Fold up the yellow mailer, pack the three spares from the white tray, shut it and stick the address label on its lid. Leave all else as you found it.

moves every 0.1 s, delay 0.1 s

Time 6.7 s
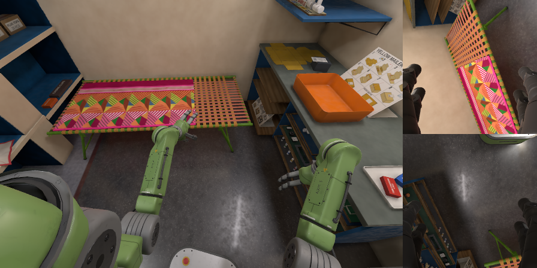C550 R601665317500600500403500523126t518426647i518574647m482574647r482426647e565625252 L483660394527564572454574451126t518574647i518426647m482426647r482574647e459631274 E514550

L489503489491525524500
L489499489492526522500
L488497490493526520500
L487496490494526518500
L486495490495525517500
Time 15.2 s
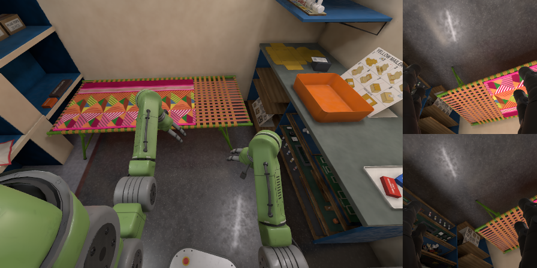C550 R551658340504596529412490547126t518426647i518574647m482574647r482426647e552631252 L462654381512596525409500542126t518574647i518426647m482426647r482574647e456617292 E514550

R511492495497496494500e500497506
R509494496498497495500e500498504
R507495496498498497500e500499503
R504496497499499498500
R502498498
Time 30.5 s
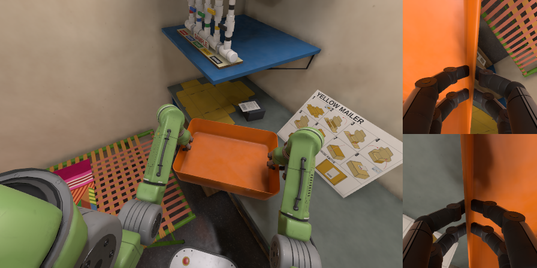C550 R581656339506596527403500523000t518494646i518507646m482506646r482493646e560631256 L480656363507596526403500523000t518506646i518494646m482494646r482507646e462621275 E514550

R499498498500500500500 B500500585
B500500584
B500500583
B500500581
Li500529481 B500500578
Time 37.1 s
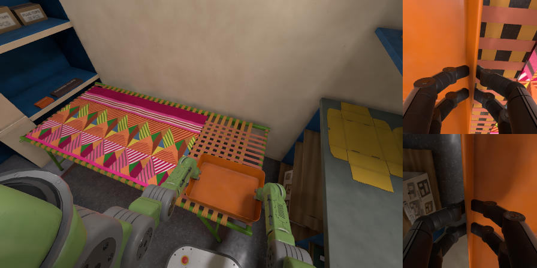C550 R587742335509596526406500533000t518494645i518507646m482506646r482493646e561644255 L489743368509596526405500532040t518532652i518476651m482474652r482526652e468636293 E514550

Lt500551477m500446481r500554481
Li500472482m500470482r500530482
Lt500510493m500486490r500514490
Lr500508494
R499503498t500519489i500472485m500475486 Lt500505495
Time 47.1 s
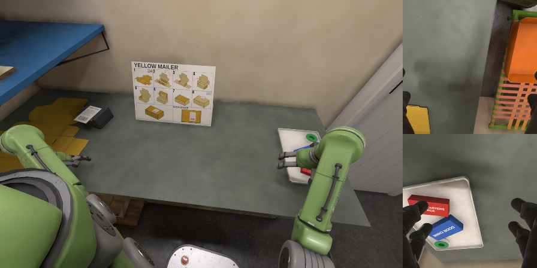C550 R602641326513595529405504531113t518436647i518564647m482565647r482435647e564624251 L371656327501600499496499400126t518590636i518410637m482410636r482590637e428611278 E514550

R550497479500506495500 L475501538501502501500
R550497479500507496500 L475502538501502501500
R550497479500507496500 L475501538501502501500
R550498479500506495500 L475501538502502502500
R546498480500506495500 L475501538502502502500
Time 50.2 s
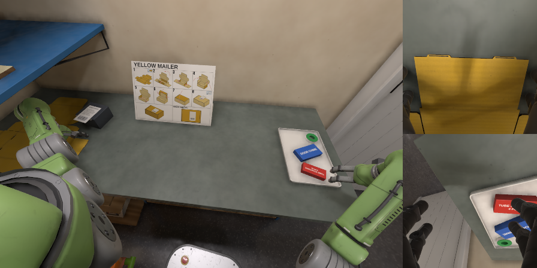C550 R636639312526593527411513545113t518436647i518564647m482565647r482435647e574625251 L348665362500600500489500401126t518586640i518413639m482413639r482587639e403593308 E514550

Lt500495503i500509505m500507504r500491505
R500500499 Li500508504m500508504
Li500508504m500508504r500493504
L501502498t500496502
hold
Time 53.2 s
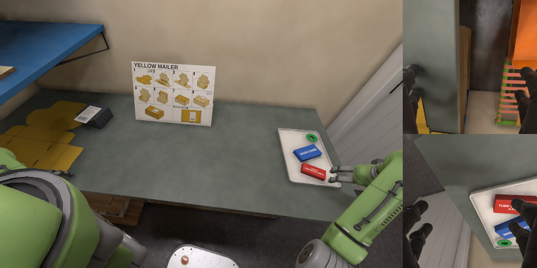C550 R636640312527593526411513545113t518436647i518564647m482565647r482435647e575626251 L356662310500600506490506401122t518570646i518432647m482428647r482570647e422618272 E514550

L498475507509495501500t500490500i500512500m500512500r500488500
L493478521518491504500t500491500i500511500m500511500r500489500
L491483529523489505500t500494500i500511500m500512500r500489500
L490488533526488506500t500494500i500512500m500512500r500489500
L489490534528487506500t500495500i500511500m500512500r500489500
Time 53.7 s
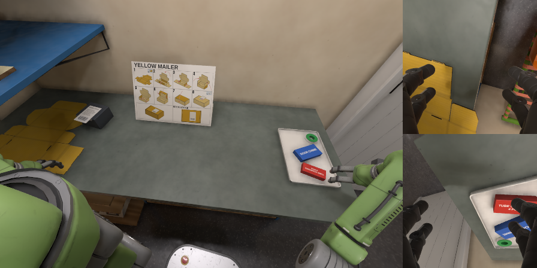C550 R636640312527593526411513545113t518436647i518564647m482565647r482435647e575626252 L352654323490593536504536407094t518558647i518448647m482446647r482553647e424619269 E514550

L489490534528487506500t500493500i500511500m500512500r500489500
L488490534528487506500t500492500i500512500m500512500r500488500
L489491534528486506500t500491500i500512500m500512500r500488500
L489491535528486507500t500491500i500512500m500512500r500488500
L490491535528487507500t500491500i500512500m500512500r500488500
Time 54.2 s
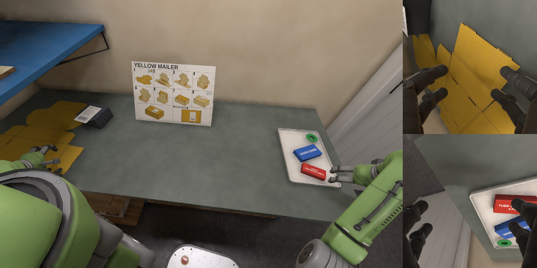C550 R636640312527593526411513545113t518436647i518564647m482565647r482435647e575626251 L345648343468564570517576438064t518545647i518466647m482463647r482536647e431628266 E514550

L489491535528487507500t500491500i500512500m500512500r500488500
L490492532526487506500t500489500i500511500m500512500r500488500
L494494520517491504500t500488500i500506500m500505500r500494500
Lt500488500i500504500m500505500r500495500
Lt500488500m500504500
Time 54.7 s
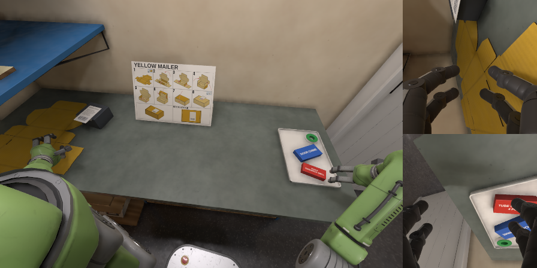C550 R636640312527593526411513545113t518436647i518564647m482565647r482435647e575626251 L341644356452535580518594470033t518528647i518479647m482477647r482522647e436634266 E514550

L500500498501500501500t500495498i500510497m500511497r500489497
L500500499t500498500i500501500m500502500r500499500
Lt500498500i500498500
hold
hold
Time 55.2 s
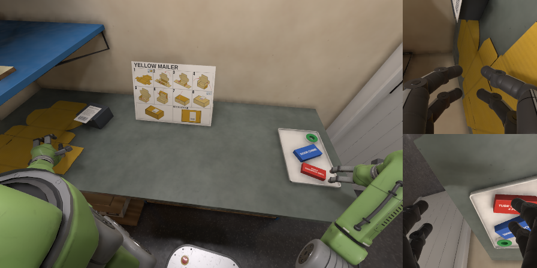C550 R636640312527593526411513545113t518436647i518564647m482565647r482435647e575626251 L341644356451534580518594471024t518521646i518481646m482481647r482519647e436634266 E514550

B497500500
B487499503
B473498507
B460497510
B449496512
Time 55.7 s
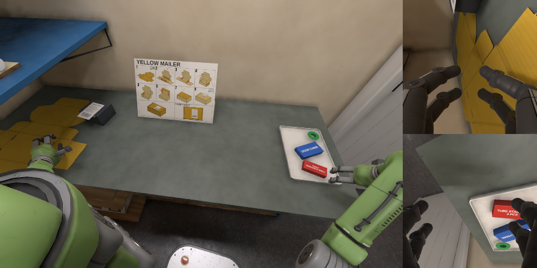C550 R636640311527593526411513545113t518436647i518564647m482565647r482435647e575626251 L340644355451534580518594471024t518520646i518480646m482481647r482520647e437634267 E514550

B442495514
B439494515
B439494515
B443495514
B451496512
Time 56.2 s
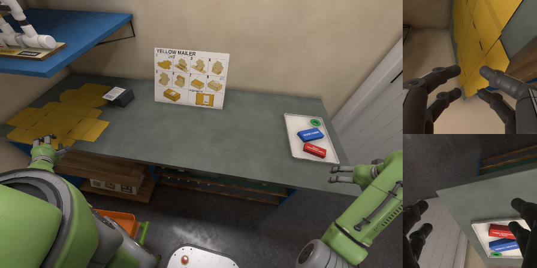C550 R636640313527593527411513545113t518436647i518564647m482565647r482435647e575626252 L341644357451534581518594471024t518520646i518480646m482481647r482520647e436634267 E514550

B461497510
B473498507
B488499503
hold
hold
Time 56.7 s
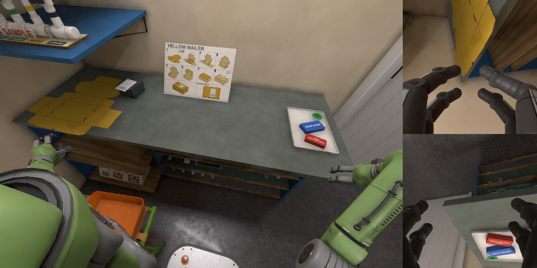C550 R636640313527593527411513545113t518436647i518564647m482565647r482435647e575626252 L341644357451534581518594471024t518520646i518480646m482481647r482520647e436634267 E514550

hold
hold
hold
hold
hold
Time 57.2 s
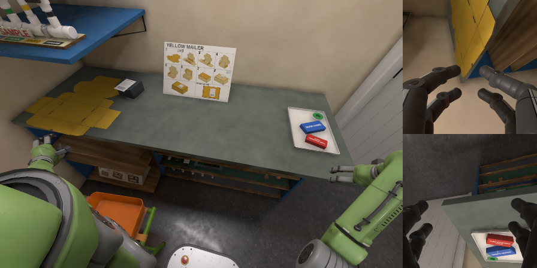C550 R636640312527593527411513545113t518436647i518564647m482565647r482435647e575626252 L341644357451534581518594471024t518520646i518480646m482481647r482520647e436634267 E514550

hold
hold
L494508510
L488516521
L485520526
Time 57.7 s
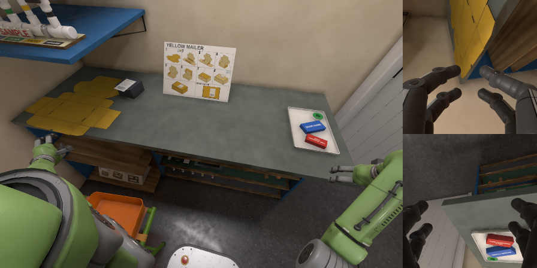C550 R636640312526593527411513545113t518436647i518564647m482565647r482435647e575626252 L338648361452534581518594471024t518520646i518480646m482481647r482520647e433634269 E514550

L485520526
L486520525500501500500
L486519525
L486519525
L486518524
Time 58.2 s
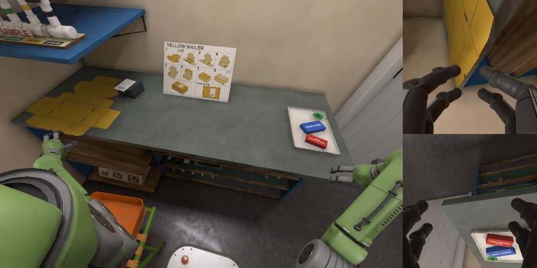C550 R636640312526593526411513545113t518436647i518564647m482565647r482435647e575626251 L330659375453534581517594471024t518520646i518480646m482481647r482520647e422630279 E514550

L492511514
L498503504
L500499499
hold
L500498500
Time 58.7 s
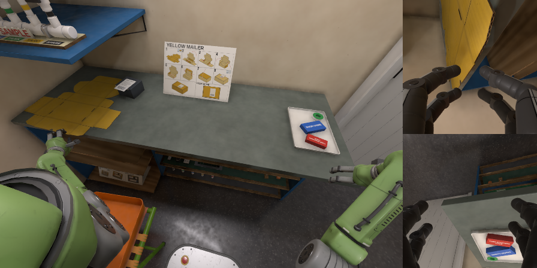C550 R636640312527593526411513545113t518436647i518564647m482565647r482435647e575626251 L328662379452534581517594471024t518520646i518480646m482481647r482520647e418629282 E514550

L496502506502500502500
L492506512505500503500
L491507514505500503500
L492505512504499502500
L493503509
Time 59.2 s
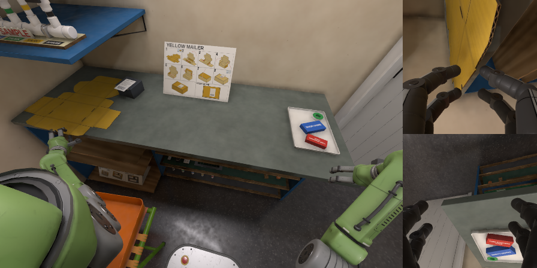C550 R636640312527593526411513545113t518436647i518564647m482565647r482435647e575626251 L324665386451526583514596477024t518520646i518480646m482481647r482520647e414626287 E514550

L496502507
L498499504500500501500
hold
hold
hold
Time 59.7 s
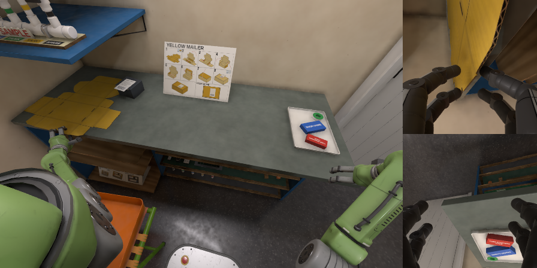C550 R636640312527593526411513545113t518436647i518564647m482565647r482435647e575626251 L323665387450526583513597477024t518520646i518480646m482481647r482520647e411624290 E514550

hold
hold
hold
L501498498
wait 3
Lt500496500i500504500m500505500r500495500
hold
Lt500496500i500504500m500505500r500494500
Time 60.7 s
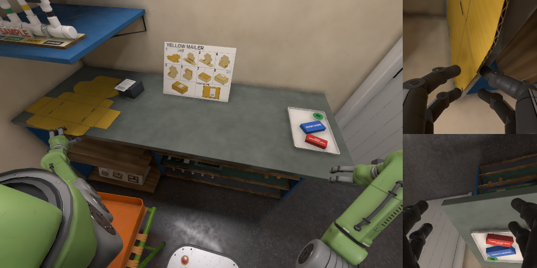C550 R636640312527593526411513545113t518436647i518564647m482565647r482435647e575626251 L323665387450526583513597477019t518517646i518482646m482484647r482517647e411624290 E514550

Lt500496500i500505500m500505500r500494500
Lt500496500m500505500r500494500
Lt500496500i500505500m500505500r500494500
Lt500495500i500505500m500506500r500494500
Lt500495500i500505500m500506500r500494500
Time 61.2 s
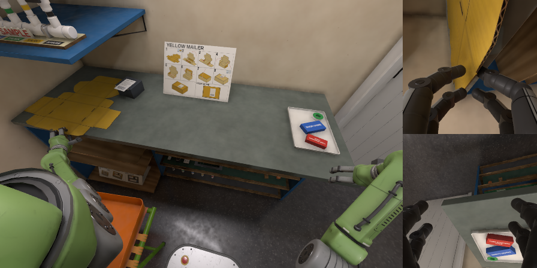C550 R636640312527593526411513545113t518436647i518564647m482565647r482435647e575626251 L323665387450526583513597477007t518512647i518489647m482491647r482508647e411624290 E514550

Lt500495500i500505500m500505500
Lt500494499i500505500
Lt500496500i500503500m500503499r500497499
Lt500495498i500506497m500509496r500491496
Lt500491495i500512493m500515492r500485492
Lt500488493i500516491m500519490r500481490
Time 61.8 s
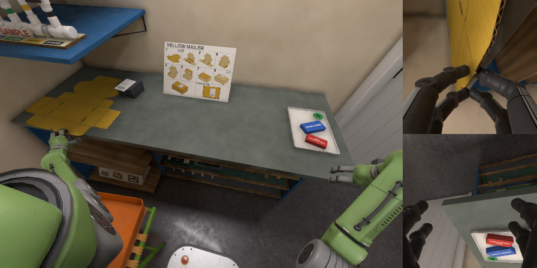C550 R636640312527593526411513545113t518436647i518564647m482565647r482435647e575626251 L323665387450526583513597477000t518508647i518494646m482494647r482505647e411624290 E514550

hold
L501498495
L501497485i500514494
L501498477t501492497i500509497m500513494r500486494
L500497474t501495498i500505498m500509496r500490496
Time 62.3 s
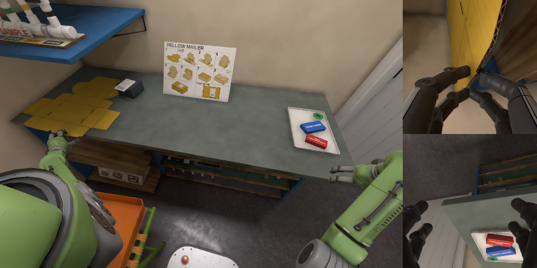C550 R636640312527593526411513545113t518436647i518564647m482565647r482435647e575626251 L323665381450526583513596477000t518508646i518493646m482494647r482505647e414628285 E514550

L501497474
L501497474
L503498475t500494497i500507497r500489495
L505497474t500494498i500506498r500490496
L509498474
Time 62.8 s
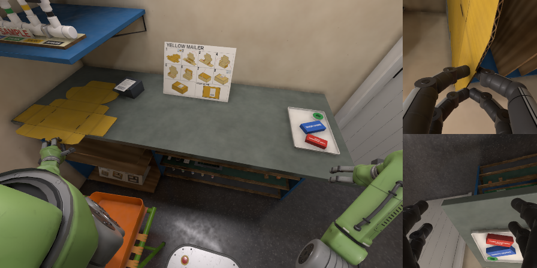C550 R636640312527593526411513545113t518436647i518564647m482565647r482435647e575626251 L324664367450526583513596477000t519508647i518493646m482494647r482506647e420634277 E514550

L511497474i500507497m500510495r500489495
L512497474t500493497i500509496m500512495r500487494
L512497474t500492496i500511495m500514494r500486493
L513498475t500491495i500512494m500515493r500484492
L513498475t500490495i500514494m500517492r500483492
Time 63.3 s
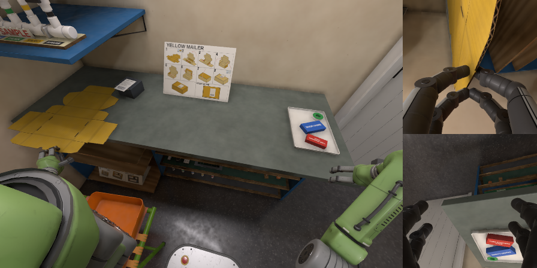C550 R636640312527593526411513545113t518436647i518564647m482565647r482435647e575626251 L330664355450526583513596477000t519508646i518493646m482494647r482505647e429639268 E514550

L510498480t500489495i500515493m500518491r500481491
L505498490
Lt500490495i500512494m500516492r500484491
Lt500494497i501507497m500511495r500489495
Lt500495498i501505498m500509496r500491496
Li501505498
Li501506498
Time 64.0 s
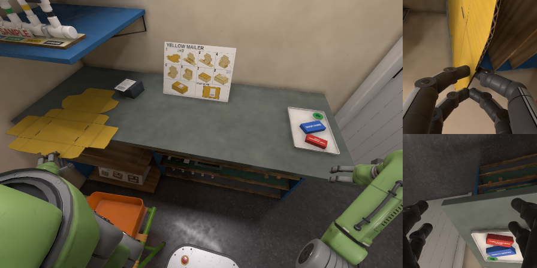C550 R636640312527593526411513545113t518436647i518564647m482565647r482435647e575626251 L333663350450526583513597477000t519508647i518493646m482494647r482505647e433641265 E514550

L499499499i501506498
hold
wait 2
L501503499t500497499i501503499m500505498r500495498
L501506499t500501500i500501500m500501500r500499500
L500506499i500499500m500499500r500501500
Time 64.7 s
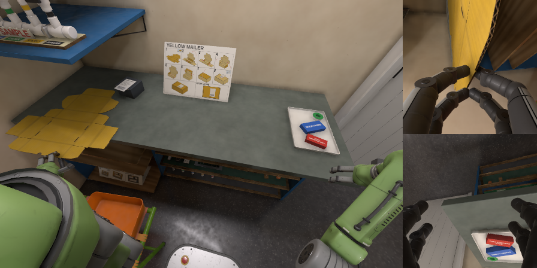C550 R636640312527593526411513545113t518436647i518564647m482565647r482435647e575626251 L333665350450526583513597477001t519510647i518493646m482493648r482506648e433641265 E514550

L500504499t500501500i500498500m500498500r500502500
L503502497t500502500i500497500
L507501494500499499500t500503500i500497500m500497500r500503500
L516501490497491497500t500508500i500492500m500491499r500511499
L524499489494483495500t500512500i500487500m500486499r500515499
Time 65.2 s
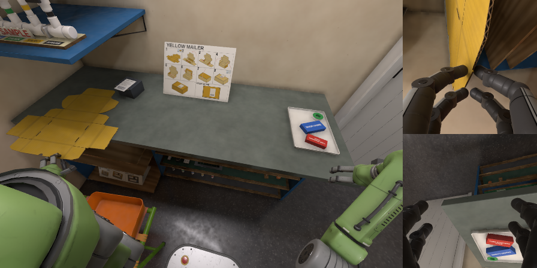C550 R636640312527593526411513545113t518436647i518564647m482565647r482435647e575626251 L336667348447529580516596476010t519514647i518488647m482489647r482511648e438642263 E514550

L532497491494481495500t500508499m500489499r500512499
L536496495495482496500i500494500
L539497499497485496500r500502500
Re500501500 L540497503498487497500e522492487
L539499508499489499500
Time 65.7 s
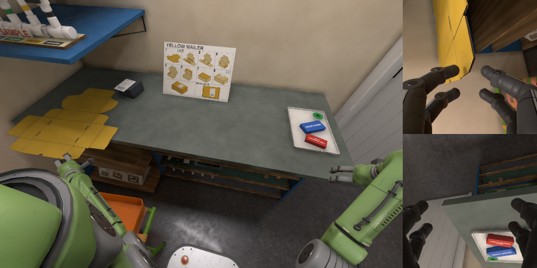C550 R636641312527593526411513545113t518436647i518564647m482565647r482435647e575627251 L356667346428541556532591475028t519522646i518478647m482478646r482522647e454640256 E514550

L538499514500491501500
L536500518502494503500
L534500521503495504500
L532500523504496505500
L532500524504496505500
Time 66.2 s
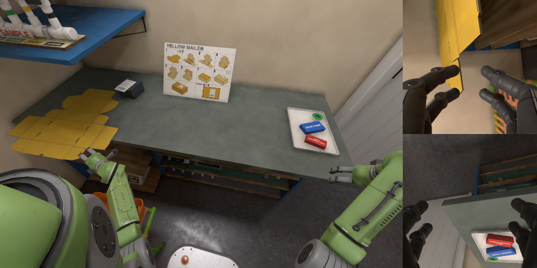C550 R636641312527593526411513545113t518436647i518564647m482565647r482435647e575627251 L373667356421534550529594482028t519522646i518478647m482478646r482522647e456642255 E514550

L526500524504497505500
L517500524504498506500
L510500524504499506500
L506500523504500505500
L503500516502501503500
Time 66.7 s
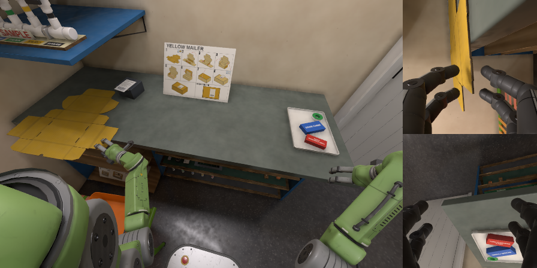C550 R636641312526593526411513545113t518436647i518564647m482565647r482435647e575627251 L382667369416522549519598489028t519522646i518478647m482478646r482522647e454643264 E514550

L501499506501501501500
L500499500
hold
hold
hold
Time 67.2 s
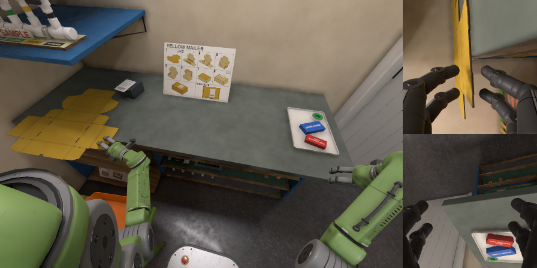C550 R636641312526593526411513545113t518436647i518564647m482565647r482435647e575627251 L382667371416521550518598490028t519522646i518478647m482478646r482522647e454644265 E514550

hold
L499500499
hold
L499500499
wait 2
L498498499t500497500i500504500m500503500r500496500
L496497499499499500500t500496500i500505500m500504500r500495500
Li500505500m500504500r500495500
Lt500496500i500505500m500504500r500495500
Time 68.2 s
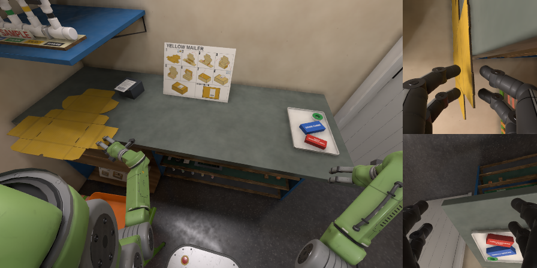C550 R636641312526593526411513545113t518436647i518564647m482565647r482435647e575627251 L381666371415521549518598489021t519519646i518481647m482481646r482518647e454643266 E514550

Lt500496500i500505500m500504500r500495500
Lt500496500i500505500m500504500r500495500
Lt500496500i500505500m500504500r500495500
Lt500496500i500505500m500504500r500495500
Lt500496500i500505500m500504500r500494500
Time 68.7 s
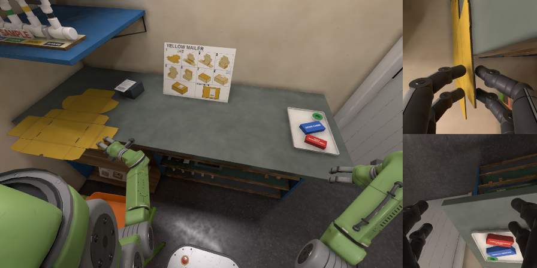C550 R636641312526593526411513545113t518436647i518564647m482565647r482435647e575627251 L381667371415521549518598489008t519513646i518488647m482486646r482511647e454643266 E514550

Lt500496501i500505500m500504501r500494500
Lt500496501i500505500m500505501r500497500
Lt500496500i500501499m500505500r500500499
L499500498t500498499i500504498m500503499r500496498
L499499490t500492496i500514493m500512494r500484493
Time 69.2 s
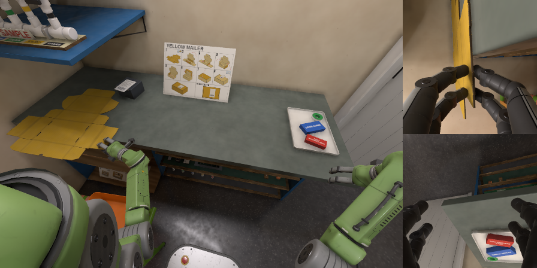C550 R636641312526593526411513545113t518436647i518564647m482565647r482435647e575627251 L381667371415521549518598489001t519508647i518491647m482491648r482509647e454643266 E514550

L500499481500501500500t500485492i500525487m500522488r500474487
L500499477500502501500t500480489i500530482m500528483r500469482
L500499476
L500499477500501500500r500471482
L502499478500501500500i500529483
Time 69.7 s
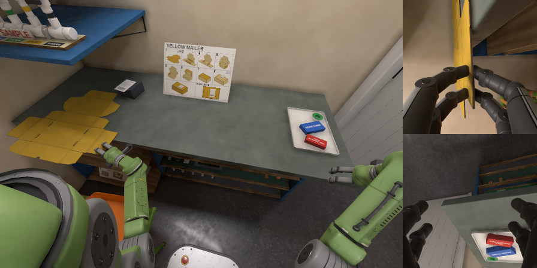C550 R636641312526593527411513545113t518436647i518564647m482565647r482435647e575627251 L381666360417521551518598489000t519506646i518493646m482493646r482506647e457644255 E514550

L509500480500501500500
L516500483
L523500488
L526500492
L527500493
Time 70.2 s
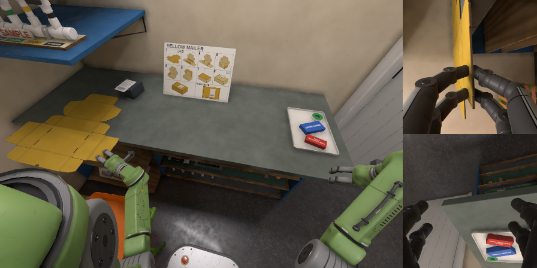C550 R636641312526593526411513545113t518436647i518564647m482565647r482435647e575627252 L389666353417521552518598489000t519506646i518493646m482493646r482506647e459644245 E514550

L526499494
L516499496
L505500499
L500500500
hold
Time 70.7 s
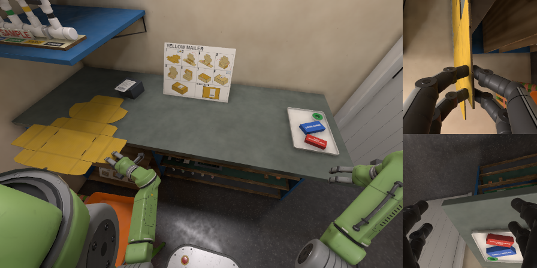C550 R636641312526593526411513545113t518436647i518564647m482565647r482435647e575627252 L398666351417521552518598489000t519506646i518493646m482493646r482506647e458643243 E514550

L500500499500501500500
hold
L508500498
L522499495
L532499492
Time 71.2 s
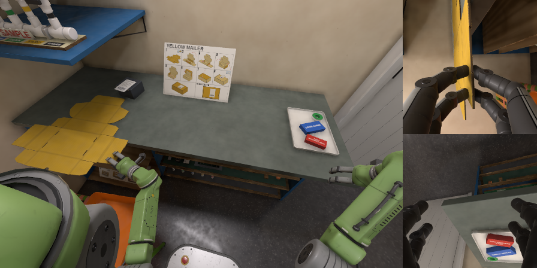C550 R636641312526593526411513545113t518436647i518564647m482565647r482435647e575627251 L402666350417521552518598489000t519506646i518493646m482493646r482506647e458643241 E514550

L536500491
L536500491
L536500492
L535500492
L535500492
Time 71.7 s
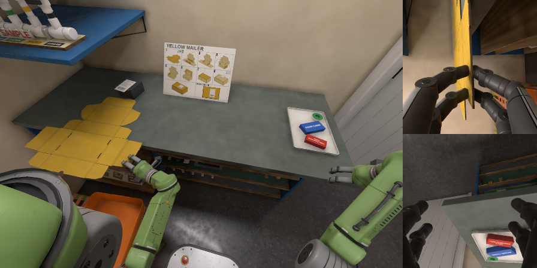C550 R636641312526593526411513545113t518436647i518564647m482565647r482435647e575627252 L422666346417521552518598489000t519506646i518493646m482493646r482506647e453643239 E514550

L536500492
L536500492
L535500492
L535500492
L536500492
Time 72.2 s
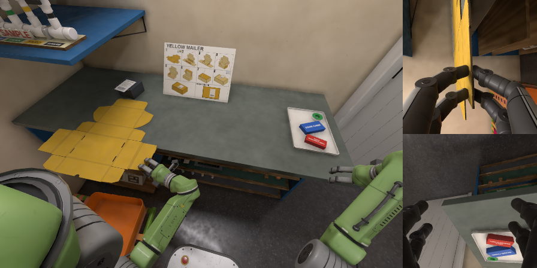C550 R636641312526593526411513545113t518436647i518564647m482565647r482435647e575627252 L443666341417520552517598489000t519506646i518493646m482493646r482506647e451644245 E514550

L536500491
L536500492
L536500493
L535500495
L533500499m500526485
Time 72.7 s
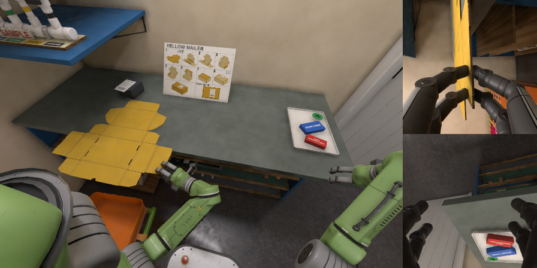C550 R636641312526593526411513545113t518436647i518564647m482565647r482435647e575627252 L461666338417520553517598489000t519506646i518493646m482493646r482506647e456645253 E514550

L531500503
L528499507
L526499510
L526500511
L526500511
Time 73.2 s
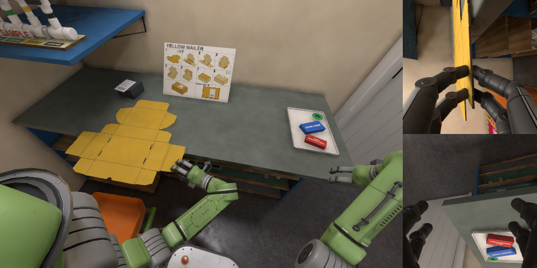C550 R636641312526593526411513545113t518436647i518564647m482565647r482435647e574627251 L477666343417520552517598489000t519506646i518493646m482493646r482506646e468644262 E514550

L525500511
L525499511
L525499510
L525500507
L524500504
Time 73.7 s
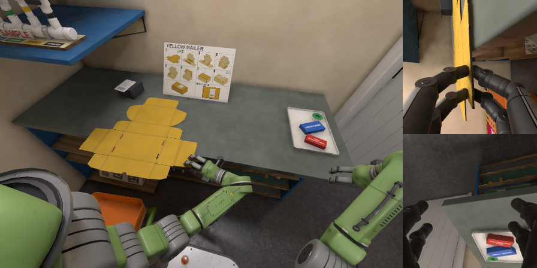C550 R636641312526593526411513545113t518436647i518564647m482565647r482435647e574627251 L490666348417520552517598489000t519506646i518493646m482493646r482506647e480640270 E514550

L524499501
L524500499
L518500498
L508499498
hold
